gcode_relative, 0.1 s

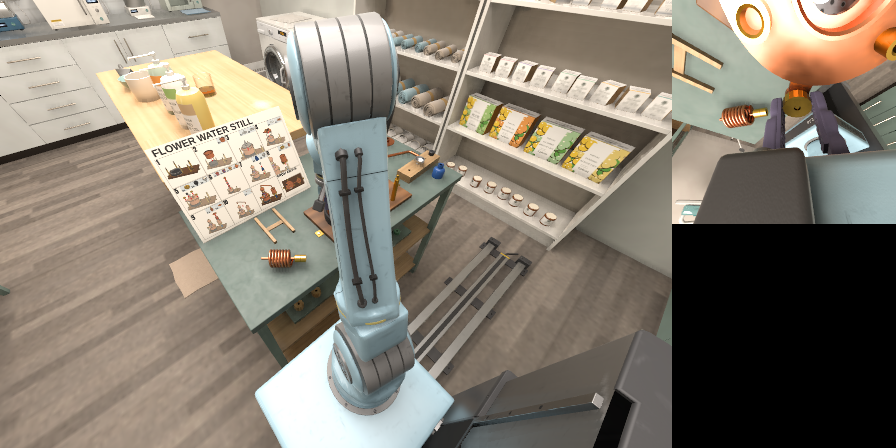R 407 -185 138, 0 0 -100, -65 -76 0, 27. Base. Camera 0 134 643, 51 -43 -75, -65 -76 0

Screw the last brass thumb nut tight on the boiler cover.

G91 G1 X1.6 Y-2.1 Z0.0 A0.1 B-0.1 C-11.1 S0.0
